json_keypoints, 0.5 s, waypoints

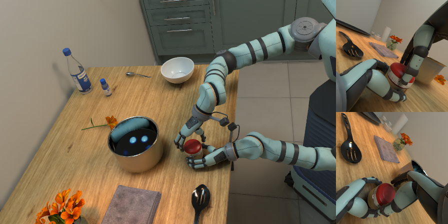R 725 -187 65, 0 -1 -100, 97 -24 0, 67, tips 12 0 105, 17 79 105, 3 80 106. L 728 -185 18, 33 -90 -29, -94 -34 0, 56, tips 13 -3 105, 17 -72 105, 4 -72 105. Camera 1008 395 874, -26 -67 -70, -83 53 -19
{"right": {"points": [725.8, -185.9, 185.3, 683.1, -176.6, 65.3, 767.8, -197.3, 65.2], "thumb": [12.4, -0.3, 104.5], "index": [17.2, 79.3, 105.3], "middle": [3.3, 79.6, 105.6]}, "left": {"points": [688.1, -76.9, 53.0, 691.9, -197.8, 18.1, 763.3, -171.7, 18.4], "thumb": [12.6, -3.3, 104.8], "index": [17.3, -71.6, 105.4], "middle": [3.9, -72.3, 105.3]}}

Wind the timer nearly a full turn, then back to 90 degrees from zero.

{"right": {"points": [726.7, -188.2, 185.2, 695.6, -219.6, 65.5, 757.3, -157.9, 65.0], "thumb": [12.6, -0.4, 104.5], "index": [17.2, 79.3, 105.2], "middle": [3.3, 79.7, 105.6]}, "left": {"points": [688.2, -76.9, 52.8, 699.1, -195.2, 18.0, 756.4, -174.2, 18.2], "thumb": [13.3, -25.5, 103.6], "index": [17.7, -58.2, 104.3], "middle": [3.5, -63.9, 104.0]}}
